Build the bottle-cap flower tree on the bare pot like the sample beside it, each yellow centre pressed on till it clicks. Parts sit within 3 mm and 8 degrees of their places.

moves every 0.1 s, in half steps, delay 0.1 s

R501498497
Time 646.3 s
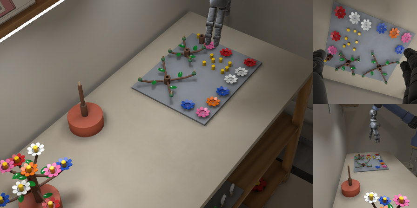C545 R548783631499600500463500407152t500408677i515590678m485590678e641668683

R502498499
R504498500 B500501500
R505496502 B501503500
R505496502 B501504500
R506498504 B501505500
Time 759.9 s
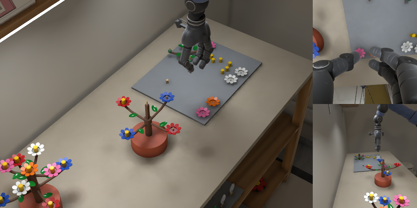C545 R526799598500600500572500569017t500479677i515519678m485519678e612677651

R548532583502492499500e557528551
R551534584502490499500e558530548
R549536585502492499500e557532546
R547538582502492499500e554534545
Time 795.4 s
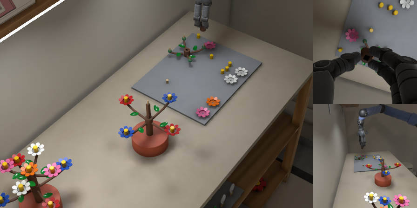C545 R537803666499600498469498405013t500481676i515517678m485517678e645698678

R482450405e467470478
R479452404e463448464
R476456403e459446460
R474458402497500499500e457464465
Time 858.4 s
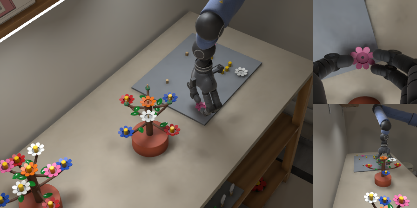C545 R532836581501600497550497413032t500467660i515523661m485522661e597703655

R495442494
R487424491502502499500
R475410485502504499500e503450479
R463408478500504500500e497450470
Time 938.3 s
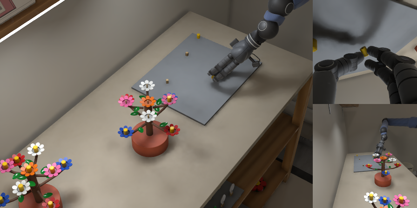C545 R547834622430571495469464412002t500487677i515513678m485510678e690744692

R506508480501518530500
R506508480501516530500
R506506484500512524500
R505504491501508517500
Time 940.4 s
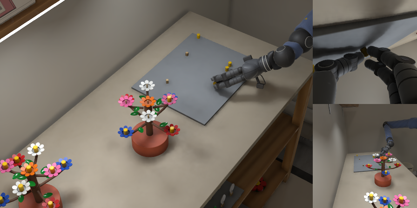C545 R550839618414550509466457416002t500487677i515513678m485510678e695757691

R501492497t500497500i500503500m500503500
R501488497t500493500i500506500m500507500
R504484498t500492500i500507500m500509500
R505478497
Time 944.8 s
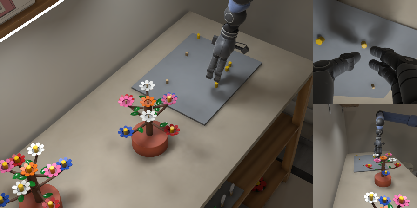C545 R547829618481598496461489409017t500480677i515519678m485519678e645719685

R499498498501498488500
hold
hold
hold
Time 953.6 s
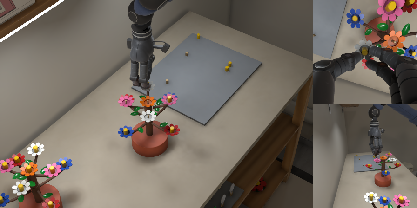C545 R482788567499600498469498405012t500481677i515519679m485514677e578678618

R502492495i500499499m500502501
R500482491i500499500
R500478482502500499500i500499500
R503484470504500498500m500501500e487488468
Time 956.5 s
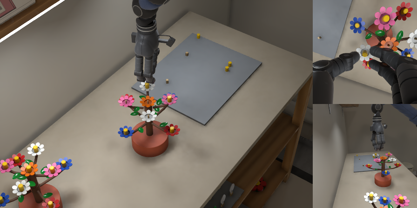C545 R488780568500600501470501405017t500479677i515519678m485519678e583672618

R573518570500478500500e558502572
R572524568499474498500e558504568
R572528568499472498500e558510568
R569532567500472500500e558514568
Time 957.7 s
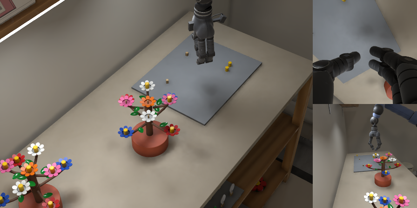C545 R531801611500600499526499403017t500479677i515519678m485519678e625680661

R565554562500472500500
R561556560500476500500
R559558556502480499500
R554558550502484499500e546570542
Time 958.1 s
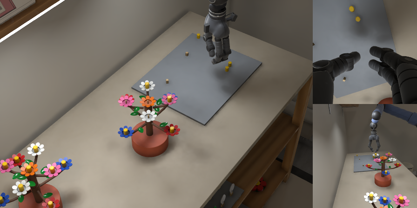C545 R547815627500600498547498412017t500479677i515519678m485519678e639692674

R543556540e540570539
R531550529500498500500
R518534516
R509516505
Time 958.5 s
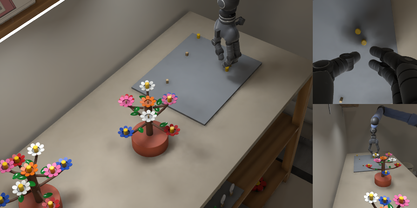C545 R556827636501600498553498415017t500479677i515519678m485519678e648704681

R503502501
hold
R501498497
hold
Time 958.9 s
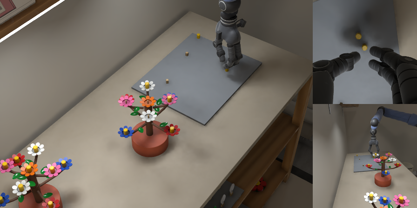C545 R558831638501600498553498415017t500479677i515519678m485519678e649706682

R502504499
R503512501
R503520501
R502526499
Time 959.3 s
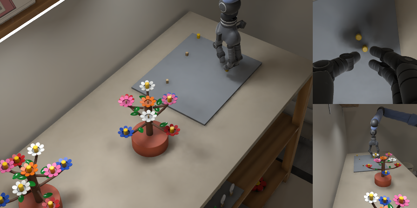C545 R558833638501600498553498415017t500479677i515519678m485519678e649707682

R501522497
R501512497e498520505
R501506497e501522506
R501506497e502530508
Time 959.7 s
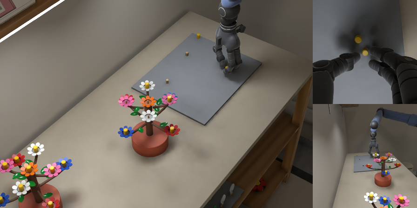C545 R558838639501600498553498415017t500479677i515519678m485519678e648710683

hold
hold
R501496497t500502500i500498500m500498500
Rt500506500i500494500m500495500
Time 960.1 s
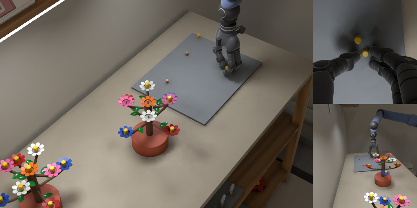C545 R558839639501600498553498415017t500479677i515519678m485519678e648713684

hold
Rt500506500i500494500m500495500
Rt500503500i500497500m500495500
Rt500500499i500499499m500495500
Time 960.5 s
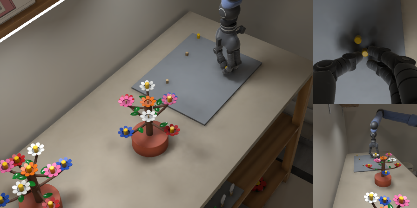C545 R558839639501600498553498415007t500484677i515514679m485514678e648713684

Rt500500499m500495500
Rt500502499i500497499m500498500
Rt500505499i500496499m500499499
R501492497
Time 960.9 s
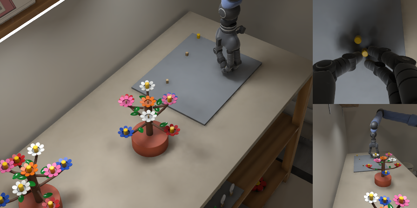C545 R558839639501600498553498415005t500484677i515514679m485509678e648713684

R501486497i500496499
R501480497
R501476497
R501474497
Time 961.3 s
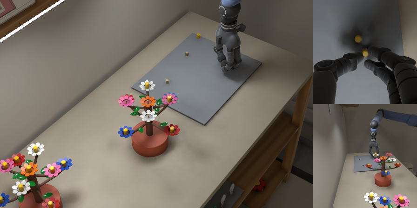C545 R558836639500600498553498415003t500486677i515515679m485509677e649713684

R501472497
R502480499
R501490497
R501496497
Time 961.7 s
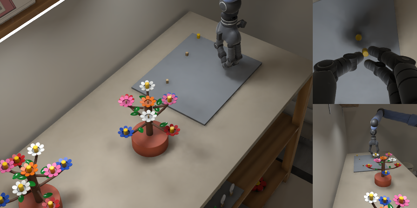C545 R559832639501600498553498415003t500486677i515515679m485509677e650711684

hold
hold
R501486497
R498472496
R492452488
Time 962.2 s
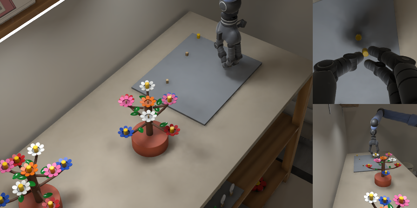C545 R559831639501600498553498415003t500486677i515515679m485509677e650711684

R484434479501498497500e488466488
R470424465502494499500e469454477
R456422452500490500500e455452470
R449428442499486498500
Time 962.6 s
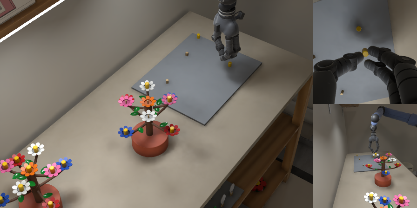C545 R554818634501600498555498416003t500486677i515515679m485509677e647703681

R444434438499484498500
R440442433500484500500e434450454
R437446432500484500500e434430440
R436448430500484500500e434438438
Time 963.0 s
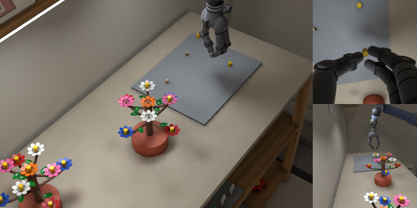C545 R542804622502600498564498423003t500486677i515515679m485509677e634692672

R436452429501482502500e434458445
R434456430501482502500e435472447
R434460429498484501500e434476445
R433462428498484501500e433478441
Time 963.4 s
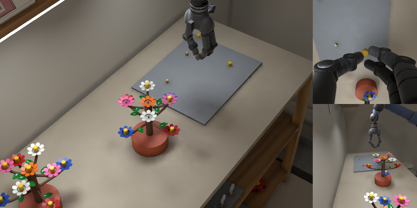C545 R527793606502600499574498432003t500486677i515515679m485509677e618680658

R434464425500482500500e434480438
R433468423500482500500e434484434
R431470424501484502500e435486433
R429470425499484503500e436488430
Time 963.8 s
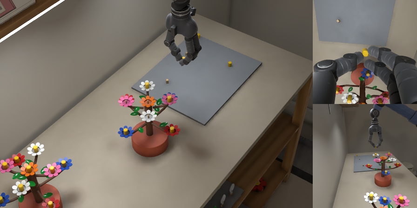C545 R512786591503600499582497443003t500486677i515515679m485509677e603674643

R429472423499482503500
R430476422501482502500t500502499i500494498
R430480422500484500500
R429484425500484500500
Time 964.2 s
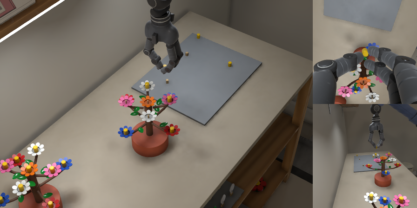C545 R495780574502600499589498454003t500486677i515515679m485509677e589671625

R429488425499484503500e443502412
R430492422499486503500
R430496422501488502500
R435504427501492502500
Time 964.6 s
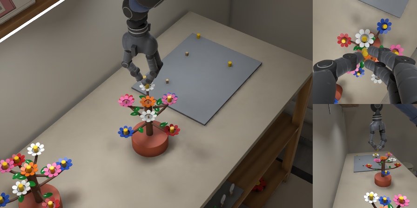C545 R479778558503600499594497465003t500485677i515514679m485509677e576671605

R440512433
R458516453
R473516471
R487508486
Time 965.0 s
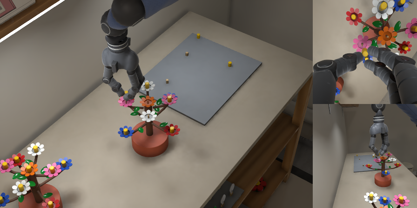C545 R466781544503600500595497468003t500485677i515514679m485509677e565676588

R497502493
hold
hold
R507502510
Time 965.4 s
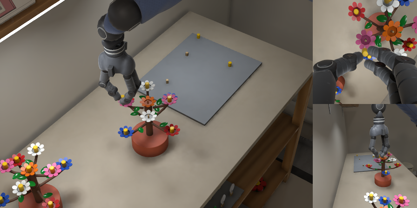C545 R464782543502600499595498468003t500485677i515514679m485509677e564678586

R513508523
R512514521
R509518509
R504516503
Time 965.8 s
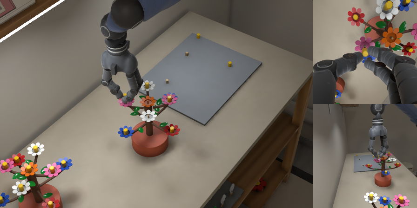C545 R466784546502600499595498468003t500485677i515514679m485509677e565678591

R502510499
R503508496
R503506496
hold
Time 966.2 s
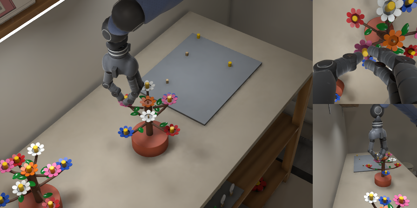C545 R466787547502600499595498468003t500485677i515514679m485509677e565680592

R501500497
hold
hold
Rt500502499i500496498
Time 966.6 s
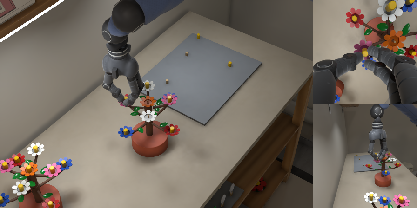C545 R466788547502600499595498468003t500485677i515514679m485509677e564680592

R503496496t500501500i500499500
R505486497501498502500t500499500i500501500m500501500
R511478499t500498500i500502500m500503500
R523480498502500504500t500496500i500503500m500504500
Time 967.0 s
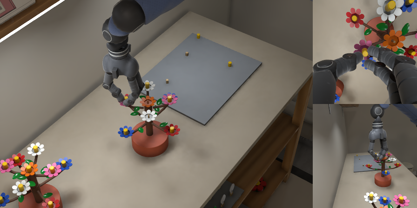C545 R466787547502600500595498469004t500485677i515515679m485509677e565679593

R530488499t500496500i500504500m500505500e518486525
R524500500499500503500t500498500i500503500m500505501
R510512498501500502500i500501499
R503516496m500503501
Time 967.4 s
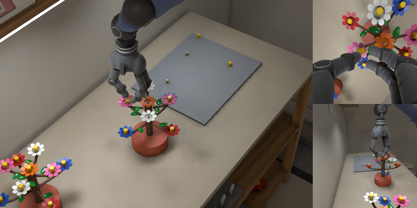C545 R471785547499600500595501469012t500481677i515518679m485514677e569676598

R501512497i500499499
R504510498
R504510498m500501500
R504512498
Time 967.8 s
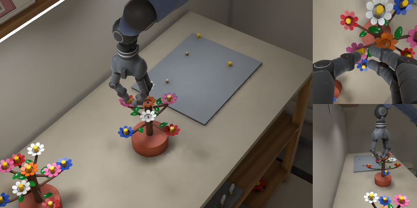C545 R471788547499600501595501469013t500481677i515518678m485517678e568678598

R504516498
Rt500499500
hold
Rt500497501
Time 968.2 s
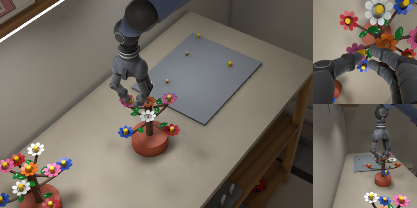C545 R472789547498600501595502469011t500483675i515518678m485517678e568678599

Rt500496502
R504508498
R504514498t500495503
R504520498
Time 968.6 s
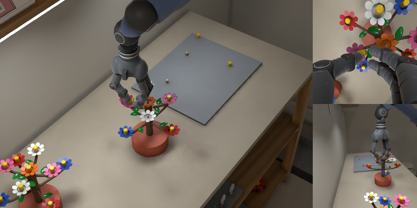C545 R472789547498600501595502469011t500483675i515518678m485517678e568678599

Rt500494503
Rt500493504
Rt500492504
hold
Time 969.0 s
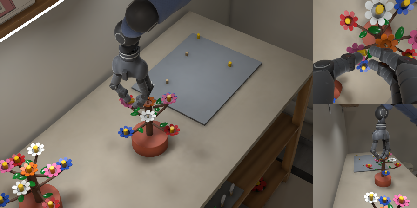C545 R472790547497600501595503469010t500484675i515518678m485517678e568679599

Rt500491505
R504516498t500490505
R503508496
R501498497t500489505
R499486498
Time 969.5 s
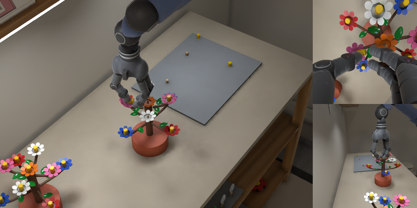C545 R472789547498600501595502469012t500483676i515518678m485517678e568678599

R497476499t500488503i500501500m500502500
R500468500
R508464503t500500499
R521464517t500507497i500501500
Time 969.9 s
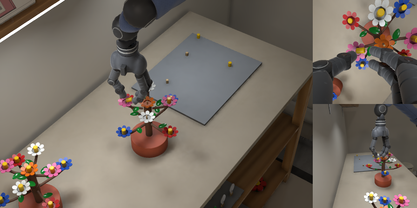C545 R471785547499600501595501469023t500472680i515518678m485518678e569676598

R536468534t500508497
R552478555e541482558
R565490569e550484574
R572502572499500498500e553492579
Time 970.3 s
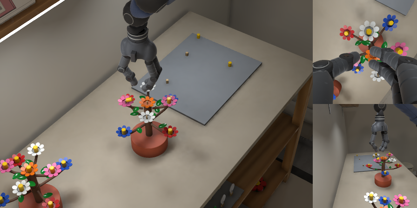C545 R479779555498600501595502469017t500478677i515519678m485519678e576671606

R572510572
R571516571
R571520571
R570524573e555512574
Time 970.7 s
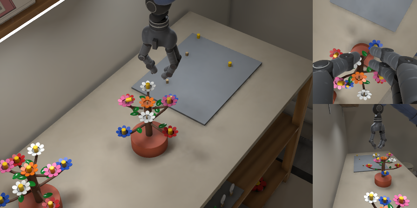C545 R496782574499600500595501469017t500479677i515519678m485519678e589670625

R570526573501498497500e554512568
R571528571e556516567
R571530571e556520567
R569532571499500498500e557522564
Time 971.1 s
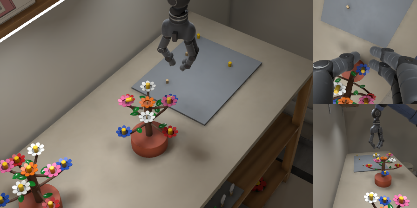C545 R512789590499600500595501470017t500479677i515519678m485519678e603672641

R565534569e558524561
R566536571e559528559
R567536568501498497500e557530555
R567540568e559532554
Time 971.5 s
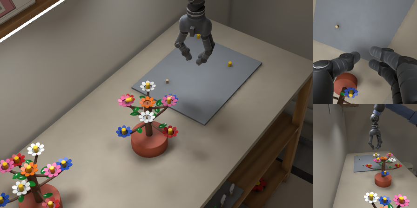C545 R527797606500600499595500470017t500479677i515519678m485519678e617677655

R565540567e560534552
R565542567e561536551
R564544565e562538548
R564548565499500498500e561540544
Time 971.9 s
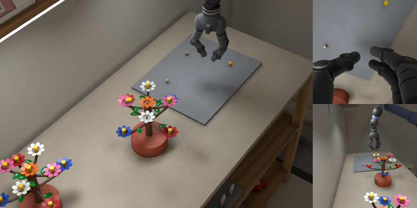C545 R541807622500600499596499471017t500479677i515519678m485519678e631684667

R564550565e562542542
R560552562e558554543
R556556558e556578549
R550556550502500499500e547572540
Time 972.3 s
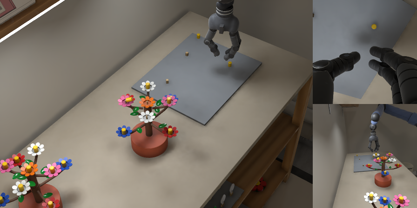C545 R555819636501600499596498471017t500479677i515519678m485519678e646693677

R538552539
R524540524
R514526511
hold
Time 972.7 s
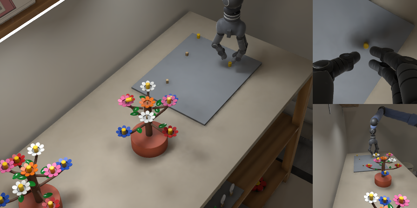C545 R562830644502600499596498471017t500479677i515519678m485519678e654705683

R502500499
hold
hold
R502506499
R504516500
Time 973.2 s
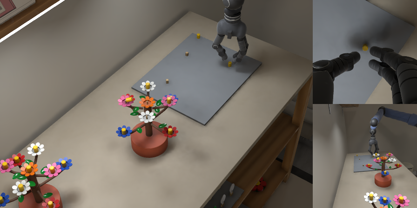C545 R563831644502600499596498471017t500479677i515519678m485519678e654706683

R504522500e499526507
R502524499e499542512
R499518498e501536511
R501510497
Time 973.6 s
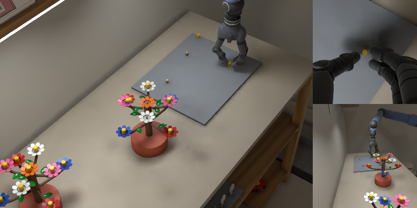C545 R563837645502600499596498471017t500479677i515519678m485519678e654711685

R501504497
R501504497
hold
hold
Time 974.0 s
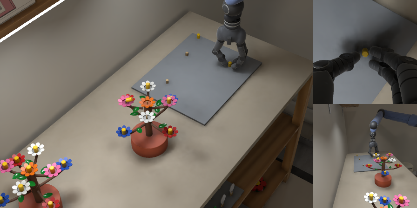C545 R563839645502600499596498471017t500479677i515519678m485519678e654713685

Rt500505500i500496500m500495500
Rt500506500i500495500
Ri500495500m500495500
Rt500506500i500495500m500494500
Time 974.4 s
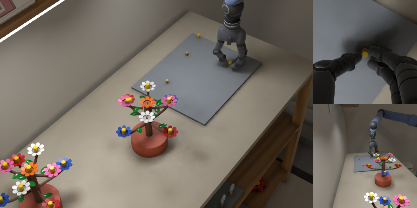C545 R563839645502600499596498471009t500483677i515516678m485515678e654713685

Rt500501500i500499500m500494500
Rm500494500
Rt500503499i500498499m500499499
Rt500505498i500496499m500500499
